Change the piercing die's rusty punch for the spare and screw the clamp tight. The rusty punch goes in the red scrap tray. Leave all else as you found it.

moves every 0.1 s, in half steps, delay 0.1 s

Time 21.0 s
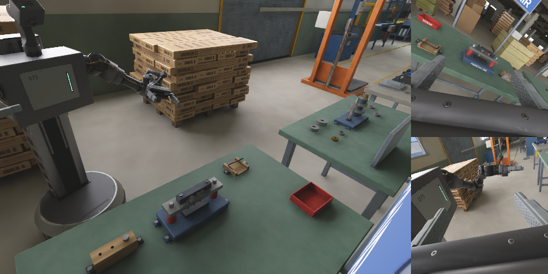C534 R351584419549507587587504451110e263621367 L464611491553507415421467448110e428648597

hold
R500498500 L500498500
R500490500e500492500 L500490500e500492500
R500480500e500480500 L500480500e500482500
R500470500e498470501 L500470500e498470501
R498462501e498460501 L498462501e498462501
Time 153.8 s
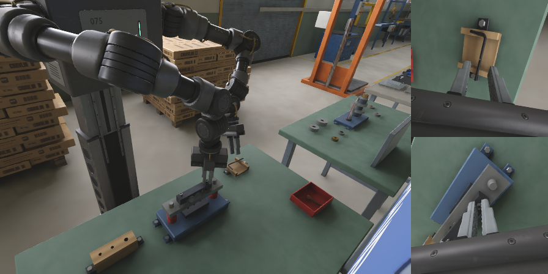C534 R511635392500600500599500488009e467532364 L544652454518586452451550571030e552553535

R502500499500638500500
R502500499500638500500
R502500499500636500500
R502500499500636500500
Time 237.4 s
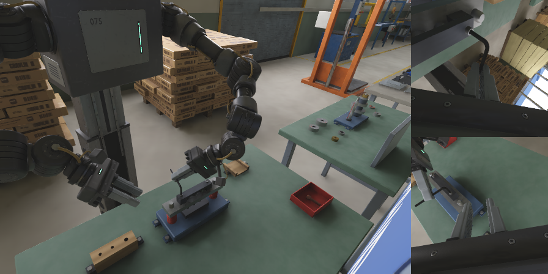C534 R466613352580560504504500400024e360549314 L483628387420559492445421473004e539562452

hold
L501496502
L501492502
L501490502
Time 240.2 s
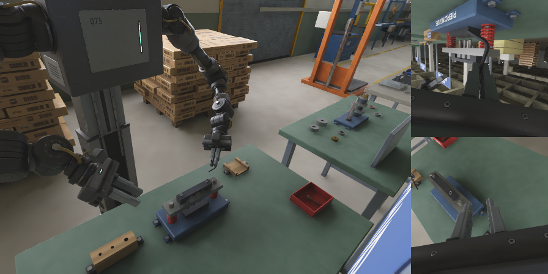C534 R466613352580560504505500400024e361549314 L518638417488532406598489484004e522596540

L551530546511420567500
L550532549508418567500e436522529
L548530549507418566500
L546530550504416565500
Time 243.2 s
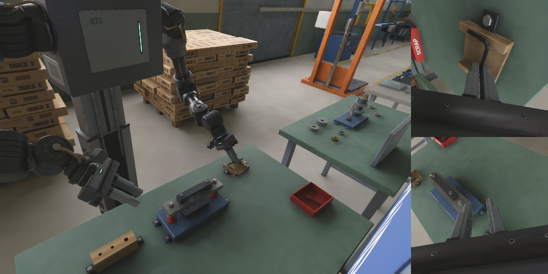C534 R466613352580560504504500400024e361549314 L546661449555576467455561565004e483615537

hold
hold
L498500501
L494494505
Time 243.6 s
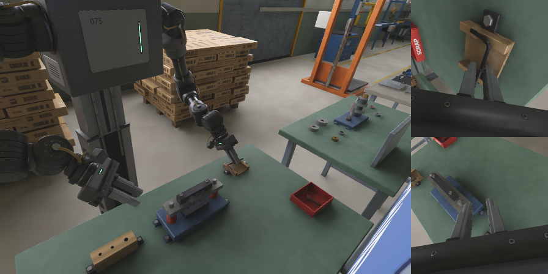C534 R466613352580560504504500400024e361549314 L546661449556576467455561565013e483615537

L487484509
L478468514
L470454518e496492520
L473442515
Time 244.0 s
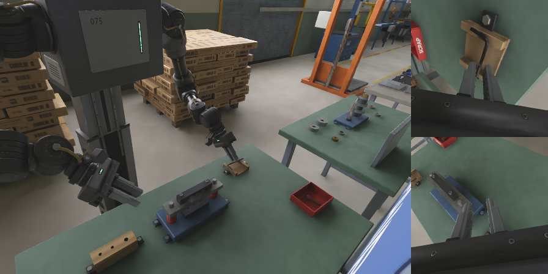C534 R466613352580560504504500400024e361549314 L543657451555576467455561565013e482615539

L481436511
L492440507
L497444503
L503450500e477530425
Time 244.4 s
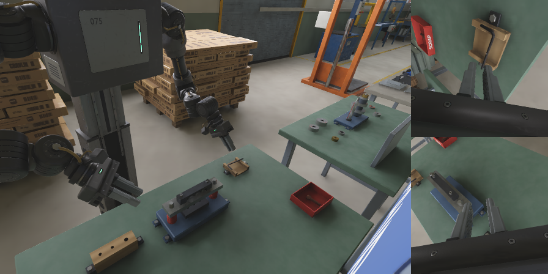C534 R466613352580560504504500400024e361549314 L540645453555576466455561565013e481614540

L503458497e455540393
L503470497e433540370
L506476498e403536333
L500486503e398520324
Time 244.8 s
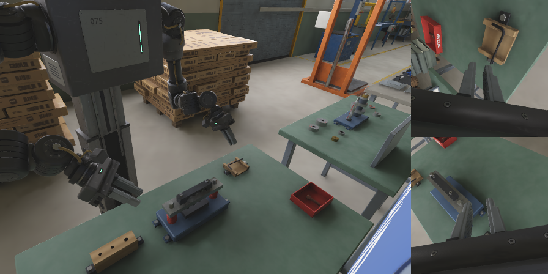C534 R466613352580560503504500400024e361549314 L540637453555576466455562565013e474620524

L495498504e428508377
hold
hold
hold
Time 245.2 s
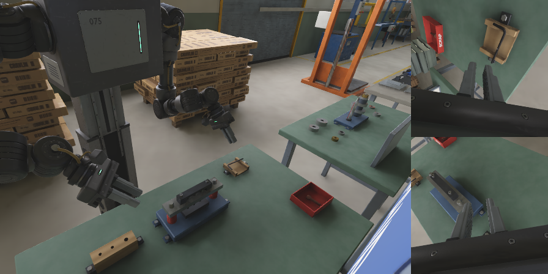C534 R466613351580560504504500400024e361549314 L540636453555576466455561565013e461623501

hold
hold
hold
hold
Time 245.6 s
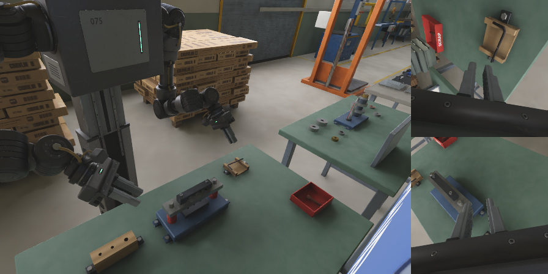C534 R466613352580560504504500400024e361549314 L540636453556576467455561565013e461623501

hold
hold
hold
hold
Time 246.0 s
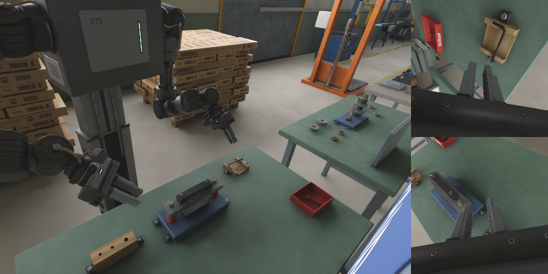C534 R466613352580560503504500400024e361549314 L540636453556576467455561565013e461623501

hold
hold
hold
hold
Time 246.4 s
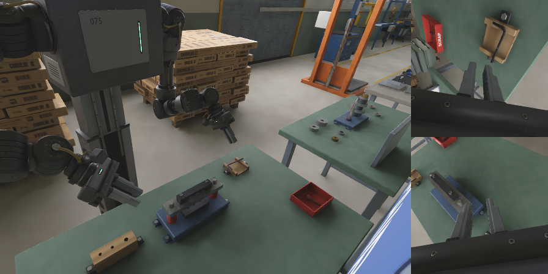C534 R466613352580560504504500400024e361549314 L540636453556576467455561565013e461623501

hold
hold
hold
hold
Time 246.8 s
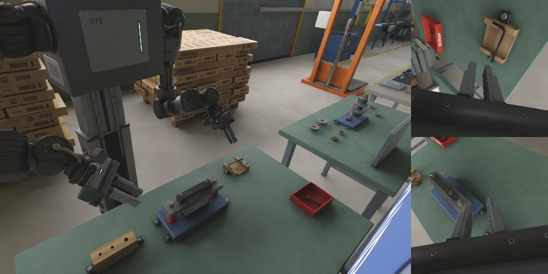C534 R466613352580560504504500400024e361549314 L540636453556576467455561565013e461623501

done
